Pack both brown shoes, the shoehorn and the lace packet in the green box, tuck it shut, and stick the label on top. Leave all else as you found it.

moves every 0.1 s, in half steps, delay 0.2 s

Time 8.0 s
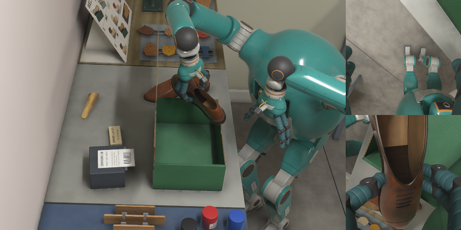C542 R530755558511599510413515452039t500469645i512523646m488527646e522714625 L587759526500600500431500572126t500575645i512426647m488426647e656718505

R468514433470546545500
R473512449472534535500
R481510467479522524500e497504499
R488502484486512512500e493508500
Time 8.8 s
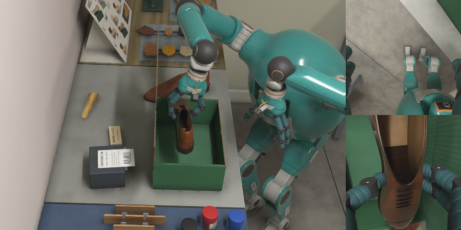C542 R522759541476596489403475493039t500469645i512523646m488526646e526712621 L587759526499600500431500572126t500575645i512426647m488426647e656718505

R478544506502494499500
R480564505
R488576503
R494590501e478530499
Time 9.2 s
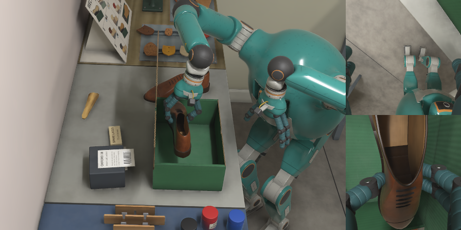C542 R519765541477597489404476490039t500469645i512523646m488526646e524714621 L587759526499600500431499572126t500575645i512426647m488426647e656718505

R498596501e482530497
R501580502e485528495
R501556502e490522494
R501536502e495510499
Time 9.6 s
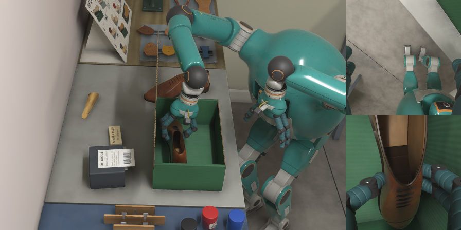C542 R518786542477597489404475490039t500469645i512523646m488526646e519721621 L587759526499600500431500572126t500575645i512426647m488426647e656718505

R503524501
R502510499
hold
hold
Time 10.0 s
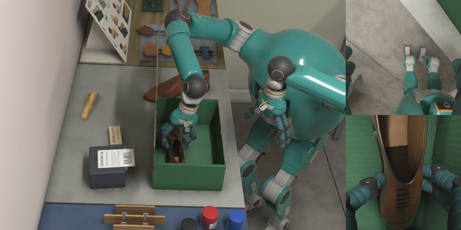C542 R518793542476597489404475490038t500469645i512523646m488526646e517725620 L587759527499600500431500572126t500575645i512426647m488426647e656718505

R500502500t500513497i500491498m500491498
Rt500499500i500499500m500500501
Rt500498500i500501500m500501500
Rt500498500i500503500m500502500
Rt500497500i500503500m500503500
R498498501t500493500i500512500m500509500
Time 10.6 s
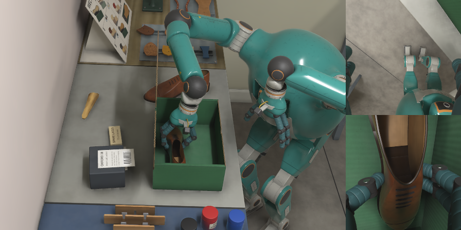C542 R518793541477597489404476490045t500466645i512526646m488529646e517725620 L587759526499600500431500572126t500575645i512426647m488426647e656718505

R500472500t500482500i500521500m500519500
R502442499t500482500m500518500
R509412499t500490500i500513500m500512500
R515396503500498500500t500499500e524456509
R518406524504488502500
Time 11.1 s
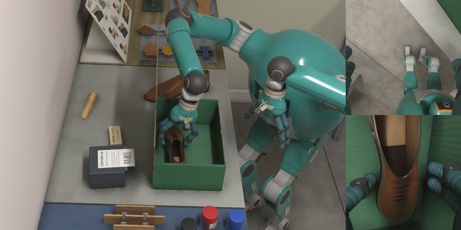C542 R518787541477597489403476490074t500452645i512542647m488544647e518723621 L587759526499600500431500572126t500575645i512426647m488426647e656718505

R514424552509476504500e496474541
R503452586516458507500e472494567
R496474609519442510500e465498587
R492488618524434509500e466500598
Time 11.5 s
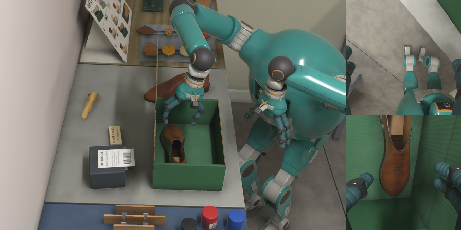C542 R521767547476597490405474480080t500451645i512547646m488548647e520715626 L587759526499600500431499572126t500575645i512426647m488426647e656718505

R493498620526432508500e471506598
R494508619527432507500e475512597
R498516617529432506500e481518592
R501524615532432503500e485524590
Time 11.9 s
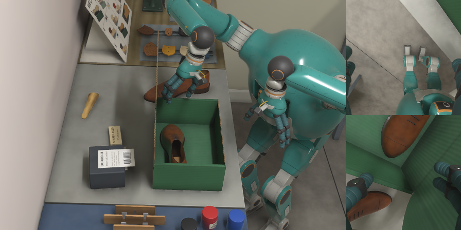C542 R520764575472596493432475431080t500451645i512547646m488548647e511716652 L587759527499600500431499572126t500575645i512426647m488426647e656718505

R505528613533432497500e490528587
R507526609536432491500
R508520606538432483500
R508512594541436474500
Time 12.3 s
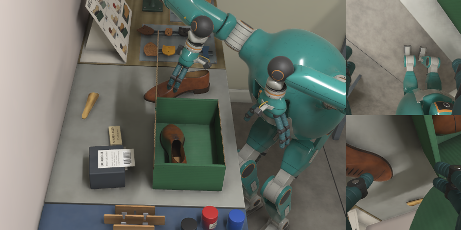C542 R520768598471596499471490405080t500451645i512547646m488548647e509720667 L587759526499600500431499572126t500575645i512426647m488426647e656718505

R509508585539440471500
R507516565530454476500
R505522545521468481500
R503516521512484489500
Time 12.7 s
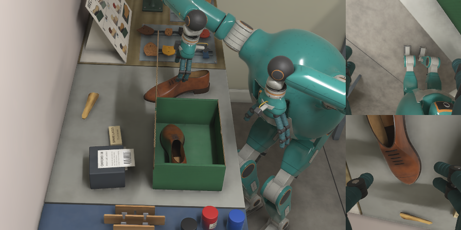C542 R522772621485597517526520405080t500451645i512547646m488548647e509728682 L587759526499600500431499572126t500575645i512426647m488426647e656718505

hold
hold
hold
R499524498500502500500t500506500i500495500m500496500
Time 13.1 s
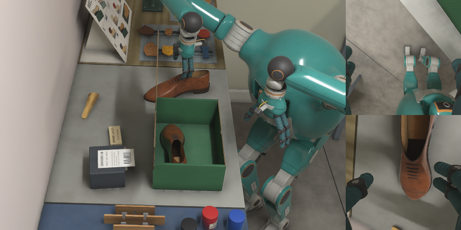C542 R523775626490597523537525411080t500451645i512547646m488548647e509729683 L587759526499600500431499572126t500575645i512426647m488426647e656718505

R500552496500504500500t500507500m500495500
R501570497i500495500m500495500e495512499
R500576500t500505500i500495500m500495500e495514503
R501562502t500505500i500495500m500495500e495514503
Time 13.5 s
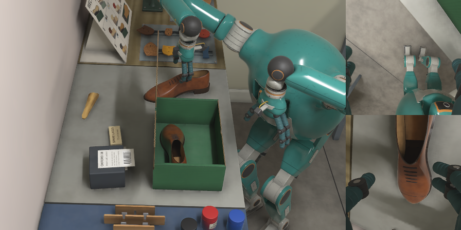C542 R523782625490597523535525410071t500456645i512544646m488545647e508731683 L587759527499600500431500572126t500575645i512426647m488426647e656718505

R501544502i500495500m500495500
R500522500t500505500i500495500m500495500
Rt500505500i500495500m500495500
Ri500495500m500495500
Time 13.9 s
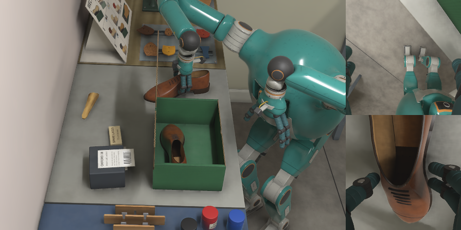C542 R523794625490597523535525410061t500461645i512539646m488540647e507733683 L587759527499600500431500572126t500575645i512426647m488426647e656718505

Rt500505500i500495500m500495500
R500500500t500504500i500495500m500495500
Rt500504500i500495500m500495500
Rt500499500i500495500m500501500
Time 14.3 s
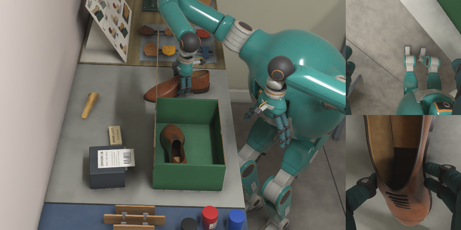C542 R523794625490597523535525410052t500465645i512534646m488535647e507733683 L587759526499600500431500572126t500575645i512426647m488426647e656718505

Rt500504500i500497500m500497500
Rt500514497i500491498m500489498
Rt500525493i500484496m500481496
Rt500527491i500481495m500480495
Rt500527490i500479494m500479494
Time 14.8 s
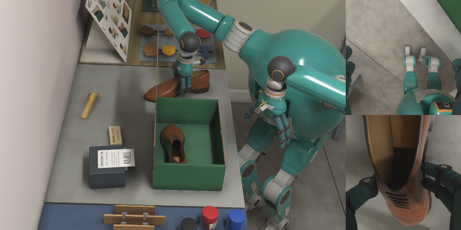C542 R523794625490597523535525410046t500468645i512530647m488532647e507733683 L587759527499600500431500572126t500575645i512426647m488426647e656718505

Rt500526491i500479494m500478494
R500496500
R498474501t500524492
R498448501500502500500
R507434484500510496500
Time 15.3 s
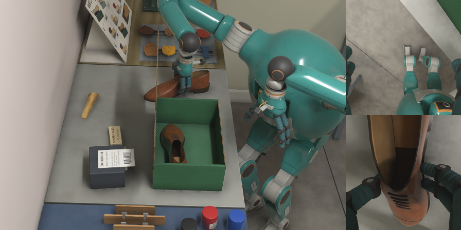C542 R523794625490597523535525410040t500473644i512529646m488531646e507733683 L587759526499600500431500572126t500575645i512426647m488426647e656718505

R516426460500520488500
R529430430502534480500
R538434409505548476500e497460411
R539436399510560481500e505458400
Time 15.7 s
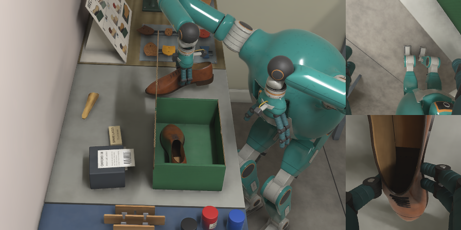C542 R525779620499597524527523406039t500473644i512529646m488530646e507728675 L587759527499600500431500572126t500575645i512426647m488426647e656718505

R539434395513568486500e511462399
R534434395517574493500e520464398
R530436395522580501500e532460403
R524452389521586509500e539464404
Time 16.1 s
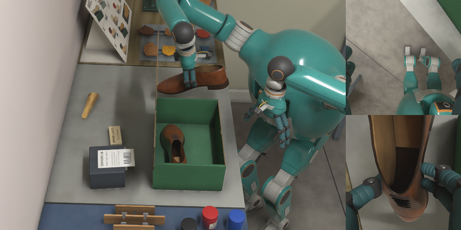C542 R533767600522594526492528404039t500474644i512529646m488530646e508721658 L587759526500600500431500572126t500575645i512426647m488426647e656718505

R516470380516586516500e536484406
R507488376512588521500e535494408
R504502378509588523500e533504414
R500510380504586523500
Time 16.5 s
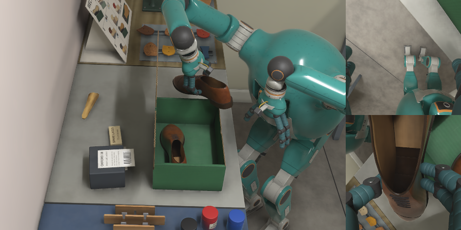C542 R540756572533592520431538439039t500474644i512529646m488530646e518715632 L587759526500600500431500572126t500575645i512426647m488426647e656718505

R497514386500580521500e533514430
R496514412499562514500
R497512442498542508500
R496504470497522506500
